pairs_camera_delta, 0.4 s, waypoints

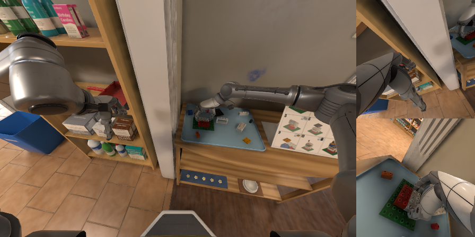R 157 3 729, 0 71 70, -99 -11 11, 57, tips 12 13 134, 26 86 135, 7 86 135, -11 46 60. L -225 18 439, 0 70 71, 0 71 -70, 104, tips 9 10 133, 25 -112 135, 6 -113 135, -11 -113 131. Base. Camera 555, 0 -70 -71

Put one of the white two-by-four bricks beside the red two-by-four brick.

R: position x=+0 y=-3 z=-2 rotation rx=-0.2 ry=-0.1 rz=-0.1 grip=+3 thumb thumb_x=+0 thumb_y=-1 thumb_z=+0 index index_x=+0 index_y=+1 index_z=+0 middle middle_x=+0 middle_y=+1 middle_z=+0 ring ring_x=+0 ring_y=+0 ring_z=+0 | L: position x=+0 y=+0 z=+1 | base forward=+0 left=+0 turn_left=+0.0
